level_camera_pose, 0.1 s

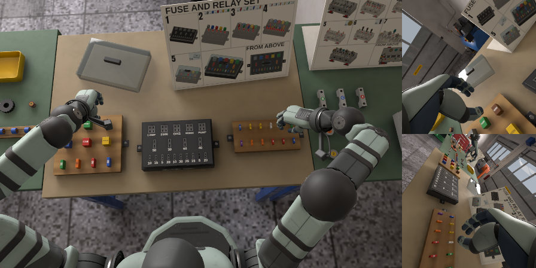R 241 862 297, -5 100 1, -83 -4 56, 11, tips 13 27 103, 20 50 104, 5 51 105, -8 34 55. L -307 857 352, 0 100 0, 4 0 -100, 33, tips 13 -17 104, 20 -63 105, 5 -62 105, -8 -34 55. Base. Camera 1897, -1 95 31, 100 1 0
R560715324495600501417496556011t500500500i500500500m500500500r500500500 L423714338500600500504500400033t500500500i500500500m500500500r500500500 B500500500

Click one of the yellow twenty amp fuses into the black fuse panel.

R556722328495600501409495541014t500499501i500502501m500502501 L412721338500600501504501400035
